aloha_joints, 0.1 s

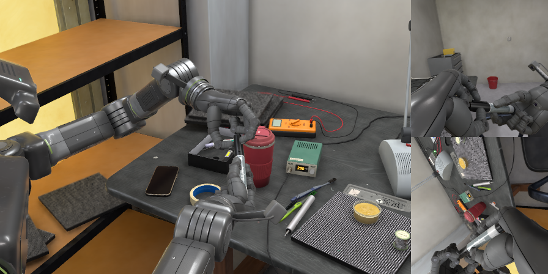R joints 132 58 -107 119 -68 17 -23, 530 -56 1089, 30 90 32, 41 18 -89, 7, tips 15 32 124, 25 54 126, 6 53 125, -10 43 56, -22 42 51. L joints 100 34 -54 101 86 -51 44, 539 -23 1114, 0 -72 -69, -79 43 -45, 6, tips 17 -32 107, 18 -60 107, 6 -46 62, -10 -43 56, -22 -42 51. Torso joints 153. Camera 304 -763 1546, 20 86 -46, 97 -25 -4
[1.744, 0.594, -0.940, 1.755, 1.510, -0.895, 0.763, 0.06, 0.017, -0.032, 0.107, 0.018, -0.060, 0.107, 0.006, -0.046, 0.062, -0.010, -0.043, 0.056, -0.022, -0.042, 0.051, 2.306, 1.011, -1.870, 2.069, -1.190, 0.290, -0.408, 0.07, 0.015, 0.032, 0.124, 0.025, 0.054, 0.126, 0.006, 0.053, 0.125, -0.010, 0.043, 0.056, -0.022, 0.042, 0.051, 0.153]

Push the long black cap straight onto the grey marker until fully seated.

[1.735, 0.570, -0.962, 1.773, 1.469, -0.879, 0.798, 0.00, 0.018, -0.041, 0.103, 0.019, -0.052, 0.103, 0.006, -0.045, 0.063, -0.010, -0.043, 0.056, -0.021, -0.042, 0.051, 2.316, 0.991, -1.871, 2.064, -1.196, 0.282, -0.393, 0.00, 0.016, 0.048, 0.119, 0.022, 0.043, 0.122, 0.005, 0.046, 0.121, -0.010, 0.043, 0.055, -0.021, 0.041, 0.051, 0.153]
